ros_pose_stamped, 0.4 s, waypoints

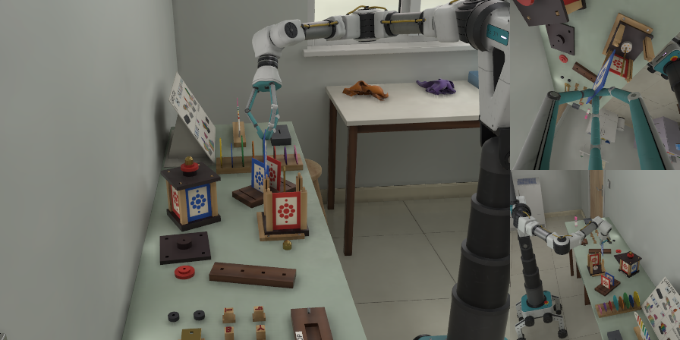R 614 -176 293, 9 60 -80, -99 15 0, 1, tips 0 -7 199, 6 4 199, -4 4 199. Base. Camera 708 1389 872, -4 -92 -40, -100 5 -3
pose: {position: {x: 0.6144, y: -0.1760, z: 0.2930}, orientation: {x: -0.619, y: 0.718, z: 0.207, w: 0.240}}
gripper: {position: 0.0008}
thumb: {thumb_x: 0.0000, thumb_y: -0.0072, thumb_z: 0.1995}
index: {index_x: 0.0062, index_y: 0.0040, index_z: 0.1988}
middle: {middle_x: -0.0042, middle_y: 0.0039, middle_z: 0.1989}
base: {forward: 0.0000, left: 0.0000, turn_left: 0.000}

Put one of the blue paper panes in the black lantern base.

pose: {position: {x: 0.6109, y: -0.1667, z: 0.2745}, orientation: {x: -0.672, y: 0.669, z: 0.226, w: 0.224}}
gripper: {position: 0.0000}
thumb: {thumb_x: 0.0000, thumb_y: 0.0026, thumb_z: 0.1959}
index: {index_x: 0.0021, index_y: -0.0019, index_z: 0.1966}
middle: {middle_x: 0.0028, middle_y: -0.0058, middle_z: 0.1949}
base: {forward: 0.0001, left: -0.0001, turn_left: 0.000}
